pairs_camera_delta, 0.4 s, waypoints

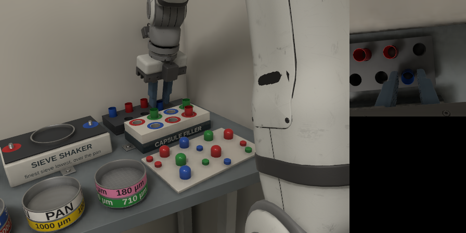R -39 -41 726, -10 80 59, 83 -26 50, 27. Camera 305, -5 -91 -41

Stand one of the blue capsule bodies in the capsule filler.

position x=+0 y=+5 z=+3 rotation rx=+0.1 ry=+0.0 rz=+0.0 grip=-12
